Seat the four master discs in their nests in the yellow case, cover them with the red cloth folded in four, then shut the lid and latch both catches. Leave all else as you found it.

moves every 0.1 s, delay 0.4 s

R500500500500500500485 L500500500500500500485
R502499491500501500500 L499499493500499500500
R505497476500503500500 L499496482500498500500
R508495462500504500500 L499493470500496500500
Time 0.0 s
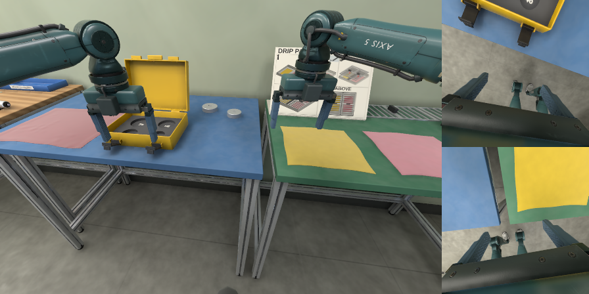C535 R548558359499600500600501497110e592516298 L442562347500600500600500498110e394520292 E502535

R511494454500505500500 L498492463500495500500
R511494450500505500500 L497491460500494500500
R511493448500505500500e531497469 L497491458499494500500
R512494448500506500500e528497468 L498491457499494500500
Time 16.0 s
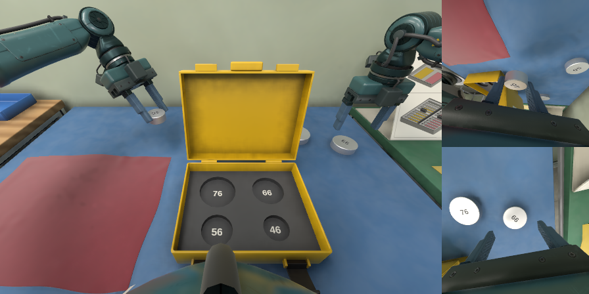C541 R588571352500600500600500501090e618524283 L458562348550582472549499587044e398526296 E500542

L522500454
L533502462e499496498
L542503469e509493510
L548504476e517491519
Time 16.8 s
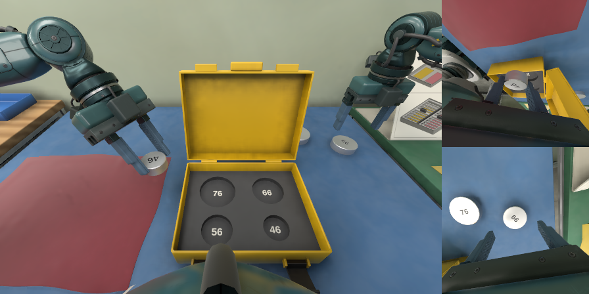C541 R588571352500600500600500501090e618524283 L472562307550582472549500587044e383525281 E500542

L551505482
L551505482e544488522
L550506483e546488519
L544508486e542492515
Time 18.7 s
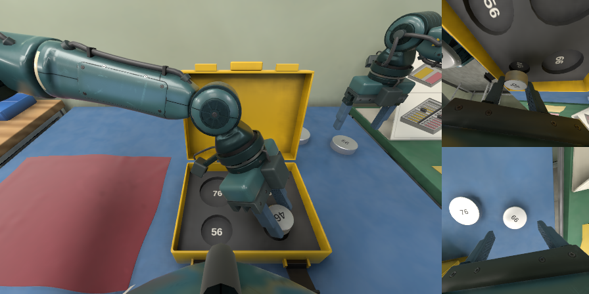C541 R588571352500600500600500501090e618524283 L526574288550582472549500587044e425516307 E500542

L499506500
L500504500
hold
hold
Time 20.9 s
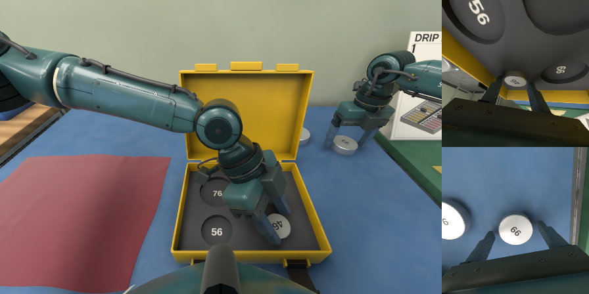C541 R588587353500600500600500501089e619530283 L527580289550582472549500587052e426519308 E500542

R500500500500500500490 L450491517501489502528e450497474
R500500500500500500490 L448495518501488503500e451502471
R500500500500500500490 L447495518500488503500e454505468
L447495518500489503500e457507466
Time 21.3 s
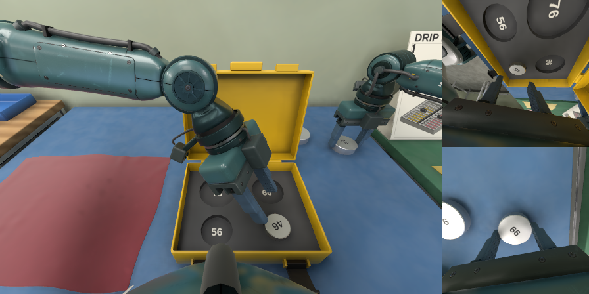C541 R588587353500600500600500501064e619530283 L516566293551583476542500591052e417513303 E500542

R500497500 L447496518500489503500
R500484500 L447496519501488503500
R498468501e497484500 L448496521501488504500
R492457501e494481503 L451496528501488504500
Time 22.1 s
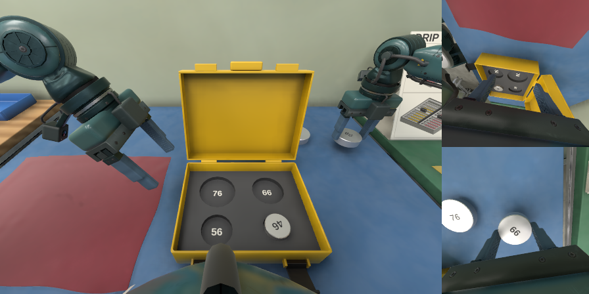C541 R587578353499600500600501501064e618527283 L470561309550587496507500600080e380518274 E500542

R480490458 L498503556501495502500
R491493450 L501502556501495502500
R495495448 L501503557501495502500
R491498449e516501474 L503505557501495502500
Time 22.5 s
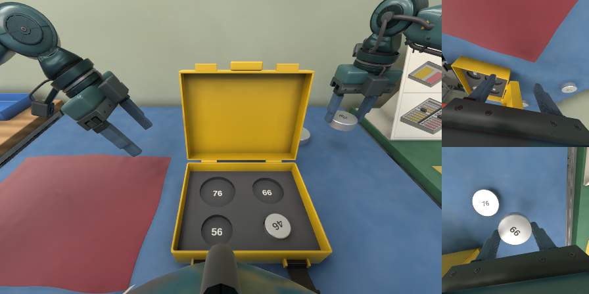C541 R574563349500600500600500501064e615521286 L458561328547588503492501600080e378520273 E500542

R482500452500500500500 L506506556501495502500
R469503463 L512509554501494501500e541502532
R457506475 L519512551501494501500e547504532
R450508485 L528516546501495502500e552509530
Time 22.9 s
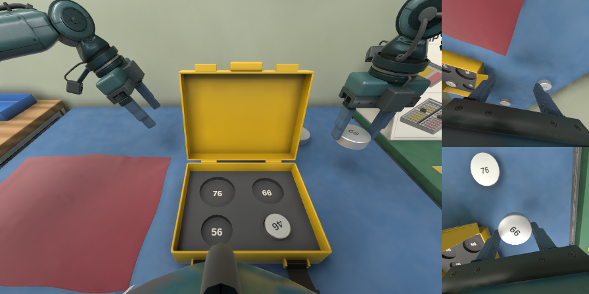C541 R569561327500600500600500501064e622521276 L457562353545589506485501599080e389519286 E500542

R447509493 L534519539501496502500e554514526
R446509496 L531517529501497501500e547514519
R448510497500499502500 L524513521501497500500e537512512
R454511498 L514508512e522507506
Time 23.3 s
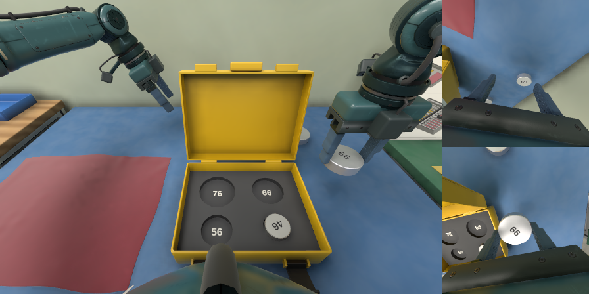C541 R555563312501600500600499501064e622519275 L463566376543590509477501597080e406520301 E500542

R464512498
R478517498
R491519500
R498513500
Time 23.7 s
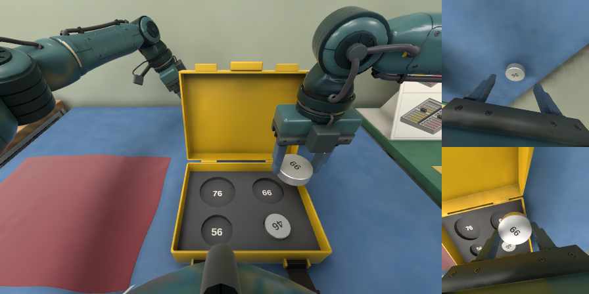C541 R532567310501600500600499502064e607513290 L475572387541590511473501596080e427526310 E500542

R499504500
hold
hold
hold
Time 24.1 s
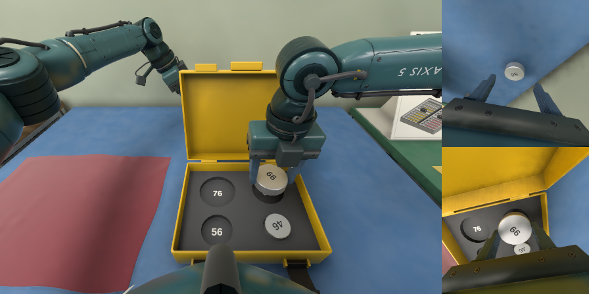C541 R524575309500600500600500501064e599514297 L475573388541590511473500596080e429526310 E500542

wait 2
R501506500
R502512500
R502512500
R501508500
R500506500
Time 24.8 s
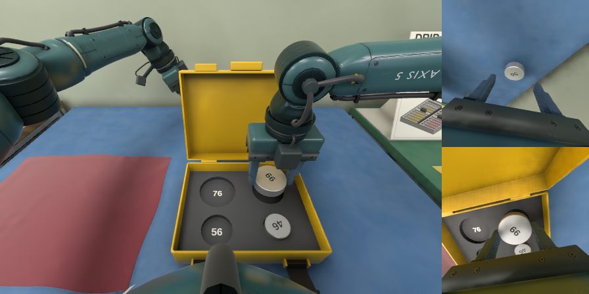C541 R524575309500600500600500501064e599514297 L475573388541590512473500596080e429526310 E500542

R500506500
R500504499
hold
hold
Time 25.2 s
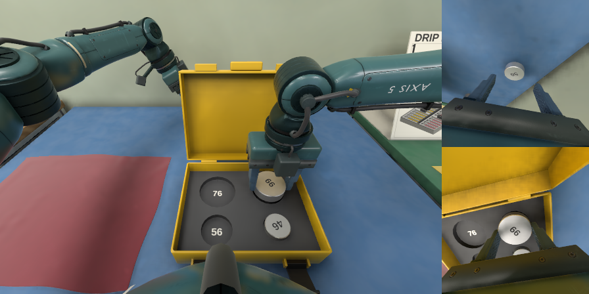C541 R525580309500600500600500502064e599517298 L475573388541590512473500596080e429526310 E500542

hold
R500501500 L506510501500500501500
R500503500500500500510e499498500 L512519501
R500503501500500500508 L514524502
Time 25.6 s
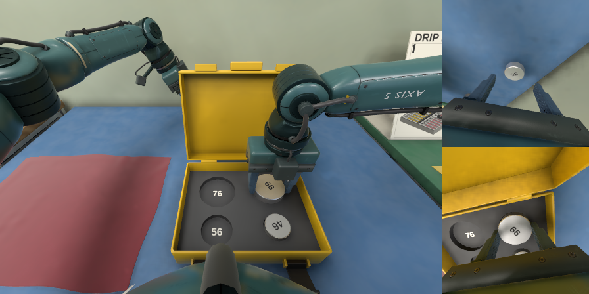C541 R525582309500600500600500501064e599518298 L475573388541590512473500596080e429526310 E500542

R500501500500500500500 L512523502500501500500
L510521502
R500500500 L508517502
L504510502
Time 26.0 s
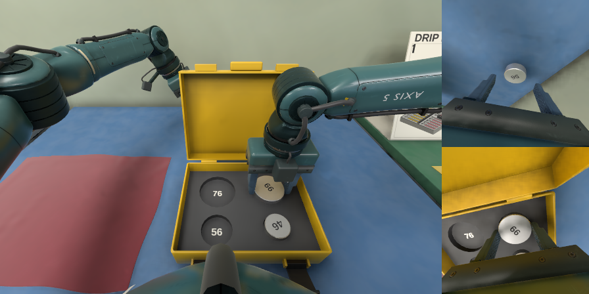C541 R525583309500600500600500501070e599517298 L478578388540591511473500596080e431528311 E500542

hold
hold
hold
hold
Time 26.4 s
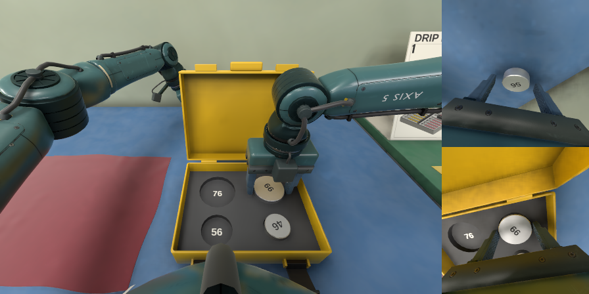C541 R525583309500600500600500501072e599517298 L482587389541591511474500596080e435533312 E500542

R500485500 L500500500500500500460
R502469500 L500500500500500500460
R512463501500499500500 L500499500500500500460
R524465502500498500500 L500500500500500500460
R537475502500496500500e528499474 L501500500500500500460
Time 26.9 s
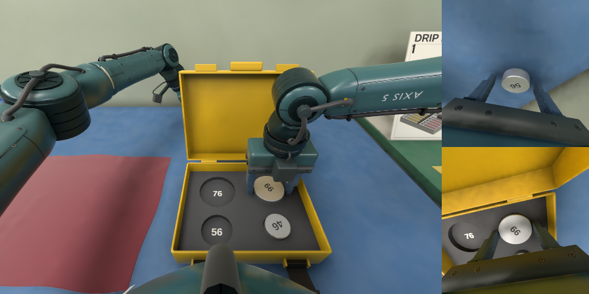C541 R525582309500600500600500501072e599517298 L482587389541591511474500596080e436534312 E500542

R546487503500495499528e534505469 L501500500500500500490
R551492503499495499500 L501500500500500500490
R551493504499495499500 L500500500500500500490
R550493508500495499500
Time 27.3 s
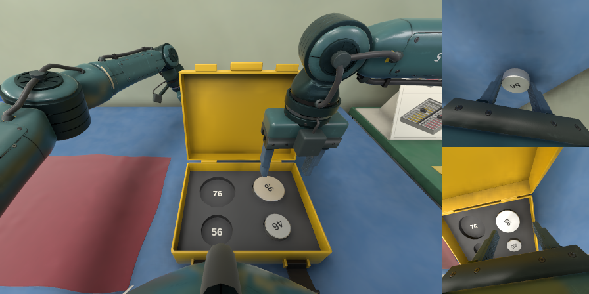C541 R532567310500600500600500504072e604513293 L482587389541591511474500596054e436534312 E500542

R548494515500494499500 L500497500
R540496527500495499500 L500483500
R530498538500496499500e499500502 L499467499
R517500545500497499500 L492458493500502500500
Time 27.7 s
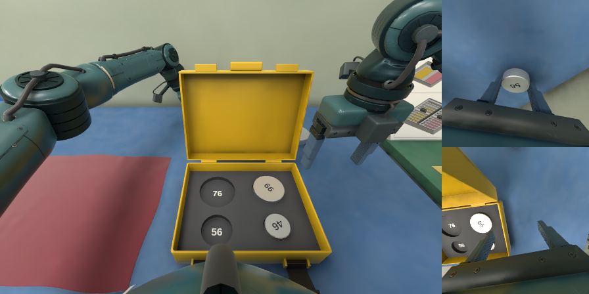C541 R554563312500600500599500512095e619518279 L483587389541591511474500596053e436534312 E500542

R507502551500497499500 L484456486500504500500
R502504553 L474466476500508500500e460475488
R500504554500498500500 L467478466499512500500e451479483
R496505553501497500500 L468487457499514500500
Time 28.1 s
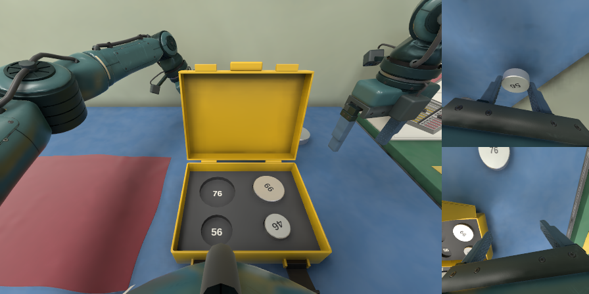C541 R570561325499600500598501519100e624522273 L482578389540591511474500597053e436531312 E500542

R492508550501497499500 L474492451499514500500
R482514541501498499500 L483494447499515500500
R473520529501498499500 L491495445499515499500
R471520516 L496496443499514499500e468496476
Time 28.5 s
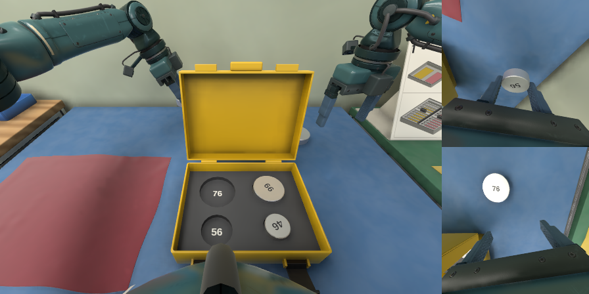C541 R571562348499600499597501523100e615520285 L470564376541591506487500599053e420520307 E500542

R475516506501499500500 L499498443499514500500e473496477
R485509501 L500498443499514500500e477498479
R494504500 L501498443499514500500
L504499444499514500500
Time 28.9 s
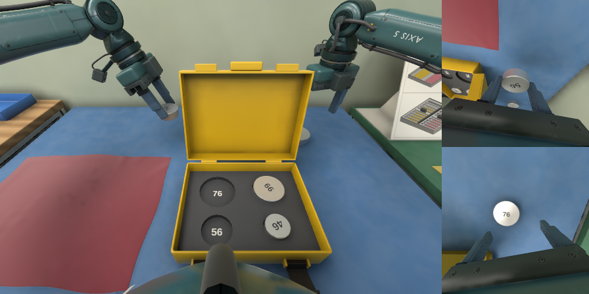C541 R562568363500600499597500526100e602521298 L464562353542591497509499600053e400518295 E500542

L509500445499514500500
L517502447499515500500
L525504450499515500500e504494502
L533507456499514499500
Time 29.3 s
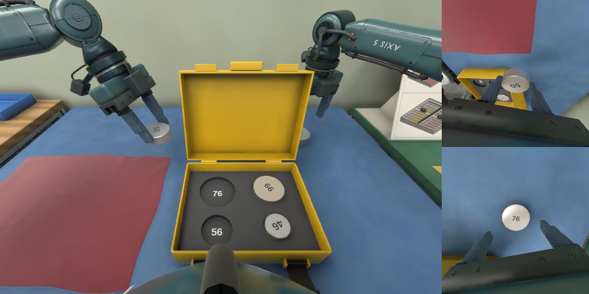C541 R557572363500600500596500527100e598523300 L465561328540591488529499596053e389517286 E500542

L539509462499514499500
L542510466499513500500
L542511467499513500500
L537512471500511499500
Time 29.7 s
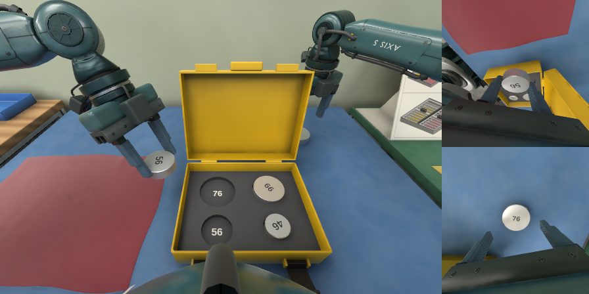C541 R557572363500600500596500527100e598523300 L473562306536591480549500587053e386517283 E500542

L529513478500509499500
L518517487e520500512
L508520494500502500500
L502513499
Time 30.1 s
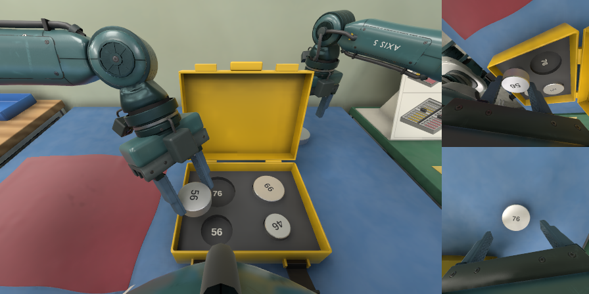C541 R557572363500600500596500527100e598523300 L491567292531591473565501576053e398514293 E500542

L500504500
hold
hold
hold
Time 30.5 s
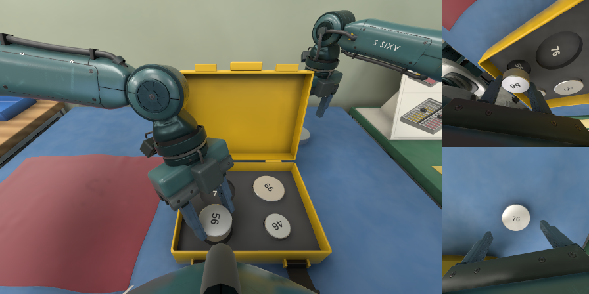C541 R557572363500600500596500527100e598523300 L498574287529591471570500571053e407514299 E500542

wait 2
L501506502
L501511503
L501510502
L500508501
L500507500
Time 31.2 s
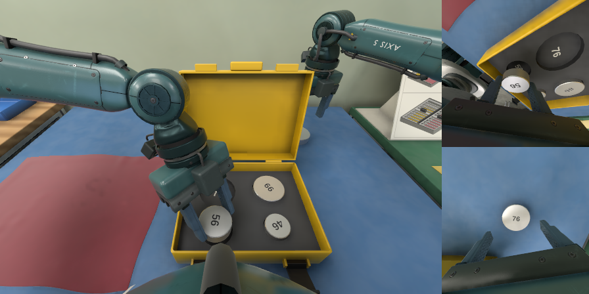C541 R557572363500600500596500527100e598523300 L498575287530591471570500571053e408514299 E500542

L500506500
L500503500
hold
hold
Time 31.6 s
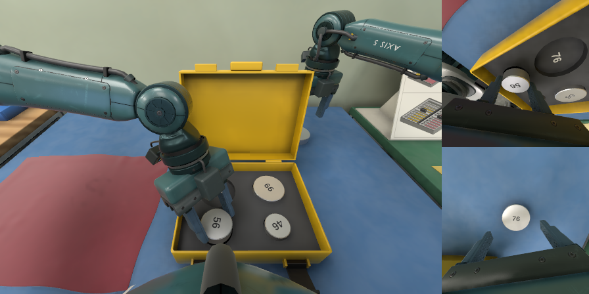C541 R557572363500600500596500527100e598523300 L498580288530591471570500571053e408517300 E500542

R501511502 L500500500
R501522503 L500501500500500500510
R501527502 L500502500499500500509
R500525501e501508501
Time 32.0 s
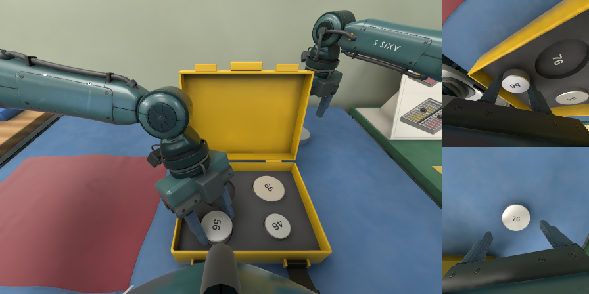C541 R557572363500600500596500527100e598523300 L498581288530591471570500571053e408517301 E500542

R500522500e501507501
R500519500e501505500
R501512500e501504500
R500503500
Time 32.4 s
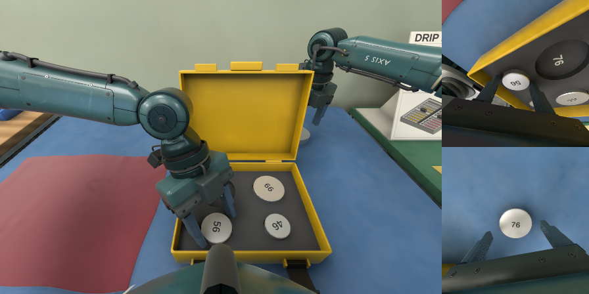C541 R557581364500600500596500527100e599526301 L498581288530591470570501571062e408518301 E500542

hold
hold
R500499500500500500460 L500483500
R500499500500500500460 L497466500501500500500
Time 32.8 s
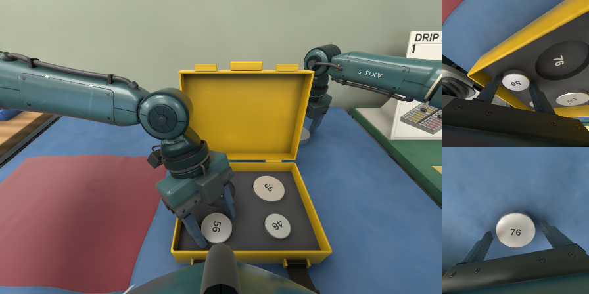C541 R557587364500600500596500527100e599529301 L498581288530591470570501571062e408518301 E500542

R500498500500500500460 L485461501503503501500
R500499500500500500460 L471466502505507503500e479484481
R500500500500500500460 L457473502508511504500e472488475
R500500500500500500490 L449480502509513505500e468495472
R500500500500500500490 L446484503509513506500
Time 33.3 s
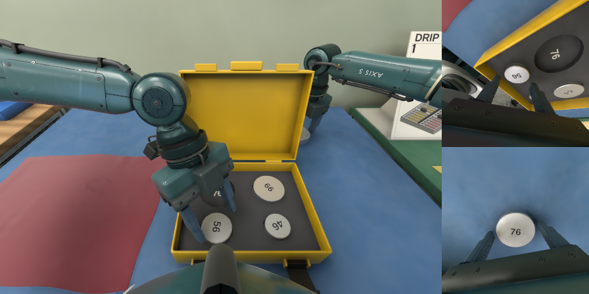C541 R557587364500600500596500527087e599529301 L498574288530591471570500571062e407515299 E500542

R499500500500500500490 L446485504510513506500
L446484504510514506500
R500498500 L445483504510514507500
R500485500 L446484504509513507500
